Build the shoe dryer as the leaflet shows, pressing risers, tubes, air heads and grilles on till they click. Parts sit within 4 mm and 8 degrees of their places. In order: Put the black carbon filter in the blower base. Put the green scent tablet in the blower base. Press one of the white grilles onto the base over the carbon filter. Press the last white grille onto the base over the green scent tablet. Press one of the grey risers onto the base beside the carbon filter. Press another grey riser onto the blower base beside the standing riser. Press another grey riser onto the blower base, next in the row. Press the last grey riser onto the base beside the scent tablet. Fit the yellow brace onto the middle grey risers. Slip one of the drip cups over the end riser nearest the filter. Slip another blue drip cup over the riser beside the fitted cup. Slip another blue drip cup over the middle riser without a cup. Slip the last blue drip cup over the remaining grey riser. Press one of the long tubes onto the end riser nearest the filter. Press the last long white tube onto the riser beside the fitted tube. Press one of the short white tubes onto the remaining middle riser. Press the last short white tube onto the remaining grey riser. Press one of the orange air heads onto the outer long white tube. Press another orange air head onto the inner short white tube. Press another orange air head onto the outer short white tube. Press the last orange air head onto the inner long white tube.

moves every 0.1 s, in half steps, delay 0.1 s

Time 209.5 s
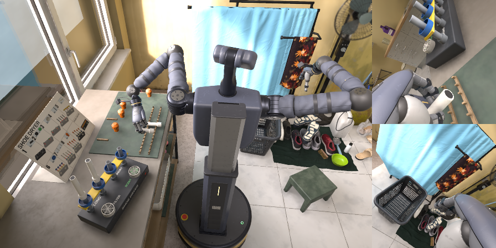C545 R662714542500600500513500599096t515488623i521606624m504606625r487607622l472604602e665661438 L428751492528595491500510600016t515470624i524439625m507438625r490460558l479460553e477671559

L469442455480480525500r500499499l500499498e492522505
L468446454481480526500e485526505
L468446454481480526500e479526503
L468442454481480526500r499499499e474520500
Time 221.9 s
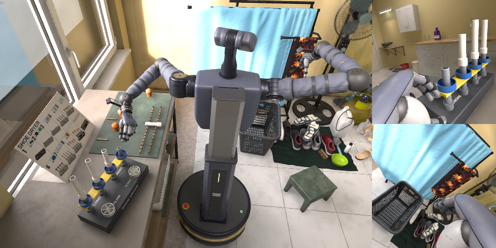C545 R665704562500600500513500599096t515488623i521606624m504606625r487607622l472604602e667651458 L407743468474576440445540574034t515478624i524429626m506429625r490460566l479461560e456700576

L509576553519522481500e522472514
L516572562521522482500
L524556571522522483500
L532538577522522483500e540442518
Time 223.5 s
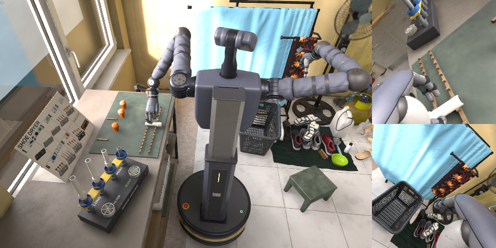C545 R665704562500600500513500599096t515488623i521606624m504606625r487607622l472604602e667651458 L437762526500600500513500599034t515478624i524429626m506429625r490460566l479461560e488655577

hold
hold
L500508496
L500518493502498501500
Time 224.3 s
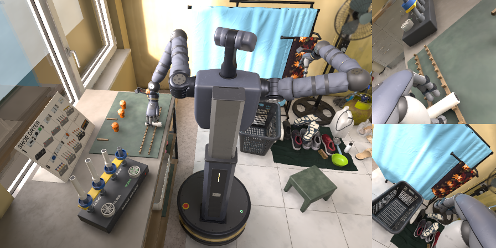C545 R665704562500600500513500599096t515488623i521606624m504606625r487607622l472604602e667651458 L437769525500600500512500599034t515478624i524429626m506429625r490460566l479461560e483658579

L500508500t500489500i500511500m500510500
L500504500t500496500i500503500m500501500l500500499
Li500503499m500502500l500500499
Lt500501500i500502499m500501500
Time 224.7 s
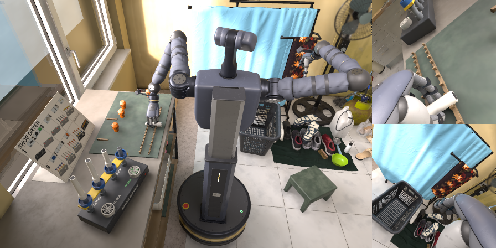C545 R665704562500600500513500599096t515488623i521606624m504606625r487607622l472604602e667651458 L437771525500600500512500599022t515471624i524435626m506434625r490460566l479461559e482660579

Lt500494499i500506499m500505499r500499499
Lt501488497i499508498m500506498r500500497l500500498
Lt501486496i499508498m499506498l501500497
L500500500r500500497
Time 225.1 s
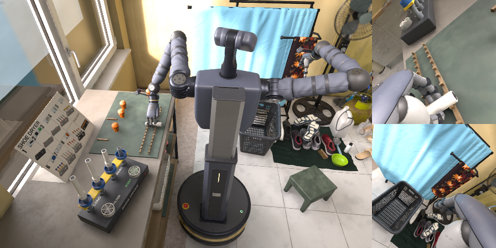C545 R665704562500600500513500599096t515488623i521606624m504606625r487607622l472604602e667651458 L437771525500600500512500599018t515470624i524437625m507437624r490460564l479461558e482660579

Li499508498r500500497l501499498
Lr500500497l500500498
L500496500m500506498r500500497l500500498
L498474499r500500497l500500498
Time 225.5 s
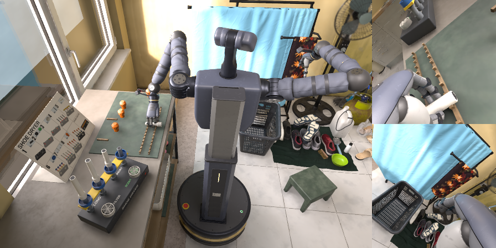C545 R665704562500600500513500599096t515488623i521606624m504606625r487607622l472604602e667651458 L437771525500600500512500599017t515469624i524437625m506437625r490460561l479460555e482660579

L496452495499498502500
L480442476498494511500m500505498r500499498l500499498
L460442451496488521500e499482494
L447454438495484527500e479500499
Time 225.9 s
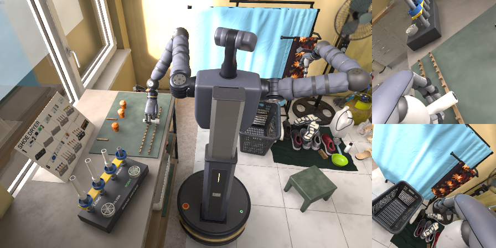C545 R665704562500600500513500599096t515488623i521606624m504606625r487607622l472604602e667651458 L434761521494600499509501600017t515470624i524438625m506437625r490460558l479460553e485655578

L440468434493482531500r500499499l500499499e468518506
L441478432493480531500e460532508
L443480433493482531500e454534506
L444480434490482531500r499499499e454536506
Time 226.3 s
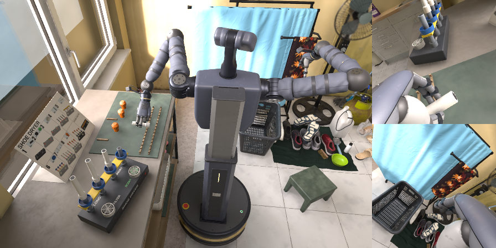C545 R665704562500600500513500599096t515488623i521606624m504606625r487607622l472604602e667651458 L419753505471595491492507599017t515470624i524438625m506437625r490459557l478459551e475659578

L448478437490482531500e457540504
L451476439490484531500e465546504
L454472441490484531500
L458468443488484530500
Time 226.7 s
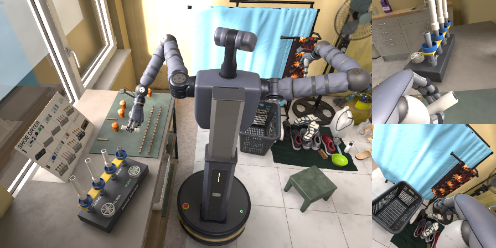C545 R665704562500600500513500599096t515488623i521606624m504606625r487607622l472604602e667651458 L409748492454587481479510597017t515470624i524438625m506437625r490458556l478459551e468666579

L461468445486484529500
L465466447485484531500
L466464448484486530500
L470462450484486530500e489574495
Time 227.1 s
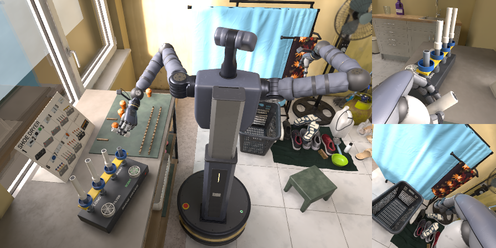C545 R665704562500600500513500599096t515488623i521606624m504606625r487607622l472604602e667651458 L400740480439571466465514593017t515470624i524438625m506437625r490458556l478459551e464679580

L473462453485486528500e491578492
L479460451485486528500e495584490
L483458452484486530500e495584485
L489458453484486530500e492578479
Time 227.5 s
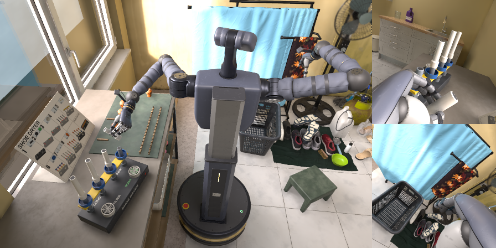C545 R665704562500600500513500599096t515488623i521606624m504606625r487607622l472604602e667651458 L394731469429552452453515587017t515470624i524438625m506437625r490458556l478459551e462696578

L497458451484486530500e490572475
L507456450485486531500e488564474
L518454448487488532500
L537452448489490533500
